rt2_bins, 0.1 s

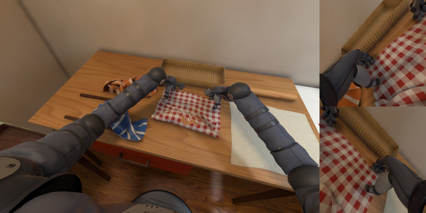R 636 -131 856, 3 1 -100, 98 19 3, 51, tips 15 14 124, 21 80 125, 4 80 125, -12 81 121, -28 83 110. L 649 100 856, 4 -1 -100, -97 24 -5, 52, tips 14 -14 125, 21 -80 126, 4 -80 125, -13 -80 122, -27 -83 109. Base. Head 15 52. Camera 122 19 1409, 60 16 -79, 26 -97 0

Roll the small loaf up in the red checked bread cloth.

0 128 128 128 128 128 128 119 128 128 128 128 128 128 128 128 128 128 128 128 128 128 128 128 128 128 128 128 128 117 128 128 128 128 128 128 128 128 128 128 128 128 128 128 128 128 128 128 128 128
